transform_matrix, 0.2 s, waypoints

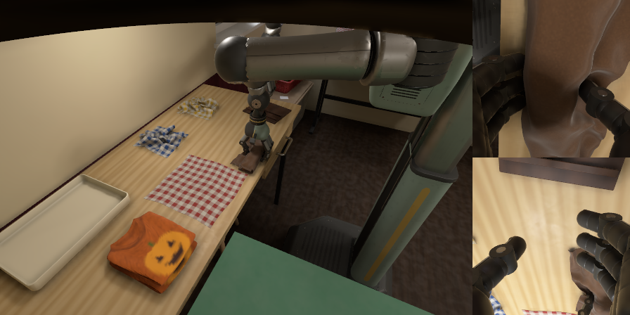R 529 -165 922, 15 -1 -99, -99 3 -15, 48, tips 0 -34 145, 23 32 146, 0 32 147, -23 32 146. L 439 77 798, -1 0 -100, 99 11 -1, 48, tips 0 34 144, 23 -31 146, 0 -31 146, -23 -32 146. Base. Camera 173 842 1446, 32 -70 -64, -91 -42 1
right matrix: -0.032 -0.989 0.145 0.529 -0.999 0.031 -0.011 -0.165 0.006 -0.145 -0.989 0.922; gripper: 0.048; thumb: 0.000 -0.034 0.145; index: 0.023 0.032 0.146; middle: 0.000 0.032 0.147; ring: -0.023 0.032 0.146
left matrix: -0.113 0.994 -0.013 0.439 0.994 0.113 -0.004 0.077 -0.002 -0.013 -1.000 0.798; gripper: 0.048; thumb: 0.000 0.034 0.144; index: 0.023 -0.031 0.146; middle: 0.000 -0.031 0.146; ring: -0.023 -0.032 0.146
base: 0.000 0.000 0.000

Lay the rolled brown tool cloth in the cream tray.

right gripper: 0.049; ring: -0.023 0.032 0.147
left matrix: -0.087 0.996 -0.014 0.431 0.996 0.087 -0.003 0.076 -0.002 -0.014 -1.000 0.797; gripper: 0.046; thumb: 0.000 0.033 0.144; ring: -0.023 -0.031 0.146
